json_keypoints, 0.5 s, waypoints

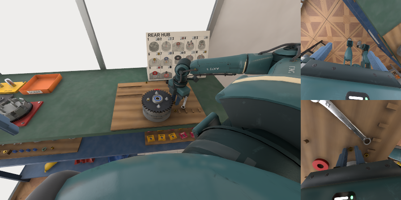R 341 -419 28, 0 0 -100, -99 14 0, 23. L 377 177 261, 0 0 -100, 0 -100 0, 110. Base. Head -38 47. Camera 92 -49 484, 54 -42 -73, -61 -79 0
{"right": {"points": [340.9, -418.7, 147.6, 362.1, -421.8, 27.5, 319.6, -415.8, 27.6]}, "left": {"points": [377.5, 176.8, 380.9, 377.6, 111.8, 260.9, 377.4, 241.8, 260.9]}, "base": [0.0, 0.0, 0.000], "head": [-0.662, 0.814]}

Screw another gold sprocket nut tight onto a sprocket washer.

{"right": {"points": [340.9, -418.6, 142.4, 350.8, -420.0, 22.4, 331.0, -417.2, 22.4]}, "left": {"points": [377.4, 176.8, 380.9, 377.5, 111.8, 261.0, 377.3, 241.8, 260.9]}, "base": [-0.2, 0.0, 0.000], "head": [-0.659, 0.813]}
